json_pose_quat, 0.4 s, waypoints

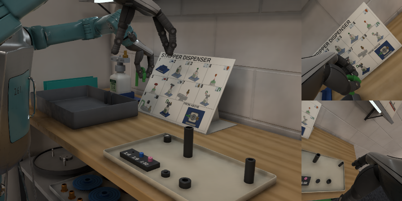R 502 -281 333, 0 0 -100, 100 0 0, 96, tips 15 -12 123, 21 106 124, 4 106 125. L 548 214 202, 0 1 -100, -83 -56 0, 10, tips 15 -32 124, 24 -58 125, 6 -58 125. Base. Camera 448 -959 381, 10 97 -23, 99 -11 1
{"right": {"position": [0.502, -0.281, 0.333], "rotation": [0.000, -0.707, -0.707, 0.000], "gripper": 0.096, "thumb": [0.015, -0.012, 0.123], "index": [0.021, 0.106, 0.124], "middle": [0.004, 0.106, 0.125]}, "left": {"position": [0.548, 0.214, 0.202], "rotation": [0.002, -0.884, 0.467, 0.002], "gripper": 0.010, "thumb": [0.015, -0.032, 0.124], "index": [0.024, -0.058, 0.125], "middle": [0.006, -0.058, 0.125]}, "base": [0.000, 0.000, 0.000]}

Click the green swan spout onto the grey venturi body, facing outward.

{"right": {"position": [0.502, -0.281, 0.334]}, "left": {"position": [0.517, 0.342, 0.241], "rotation": [0.002, -0.882, 0.471, 0.001], "gripper": 0.000, "thumb": [0.017, -0.050, 0.118], "index": [0.023, -0.050, 0.121], "middle": [0.006, -0.050, 0.121]}, "base": [0.000, 0.001, 0.000]}
